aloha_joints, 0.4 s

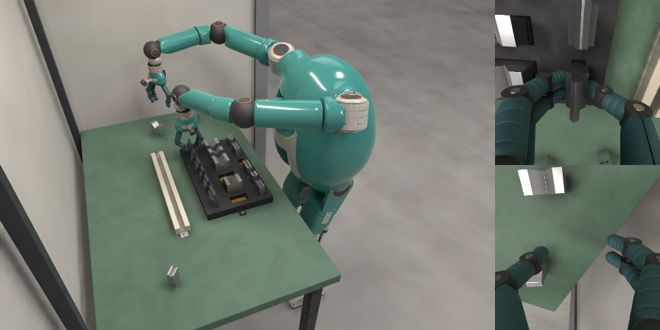R joints 83 82 -76 75 100 -85 68, 501 -481 117, 0 0 -100, 54 -84 0, 70, tips 0 -44 145, 12 43 147, -12 43 147. L joints 104 -1 -81 46 -83 84 67, 456 -168 58, -3 1 -100, 100 0 -3, 17, tips 0 17 145, 12 -18 146, -12 -18 146. Torso joints 480. Base. Camera 689 1041 926, -29 -73 -62, -93 37 -1
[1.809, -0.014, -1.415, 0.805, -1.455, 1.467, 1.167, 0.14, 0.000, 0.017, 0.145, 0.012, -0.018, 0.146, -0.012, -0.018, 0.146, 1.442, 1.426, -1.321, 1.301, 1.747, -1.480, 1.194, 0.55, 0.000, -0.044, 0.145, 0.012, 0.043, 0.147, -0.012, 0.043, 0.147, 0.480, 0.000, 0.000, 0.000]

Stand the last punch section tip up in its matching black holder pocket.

[1.806, -0.015, -1.417, 0.803, -1.457, 1.464, 1.166, 0.04, 0.000, 0.018, 0.145, 0.012, -0.019, 0.146, -0.012, -0.019, 0.146, 1.442, 1.425, -1.321, 1.300, 1.747, -1.480, 1.194, 0.56, 0.000, -0.044, 0.145, 0.012, 0.044, 0.147, -0.012, 0.044, 0.147, 0.480, 0.000, 0.000, 0.000]
